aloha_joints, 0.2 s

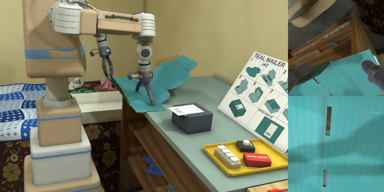R joints 87 -8 -109 68 -70 0 75, 403 -35 816, 6 1 -100, -2 100 0, 126, tips 0 -102 126, 0 103 128. L joints 94 63 -111 133 -56 -15 33, 306 267 865, 17 -27 -95, 53 83 -14, 74, tips 0 46 146, 0 -44 147. Torso joints 500. Base. Camera -111 -1331 1336, 35 87 -34, 94 -35 5
[1.635, 1.093, -1.937, 2.325, -0.985, -0.260, 0.579, 0.59, 0.000, 0.046, 0.146, 0.000, -0.044, 0.147, 1.524, -0.136, -1.908, 1.183, -1.220, 0.000, 1.317, 1.00, 0.000, -0.102, 0.126, 0.000, 0.103, 0.128, 0.500, 0.000, 0.000, 0.000]

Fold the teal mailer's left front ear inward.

[1.691, 0.839, -2.000, 2.301, -1.162, -0.272, 1.149, 0.59, 0.000, 0.046, 0.146, 0.000, -0.045, 0.147, 1.517, -0.167, -1.929, 1.152, -1.238, 0.007, 1.309, 1.00, 0.000, -0.100, 0.128, 0.000, 0.091, 0.136, 0.497, 0.000, 0.000, 0.000]
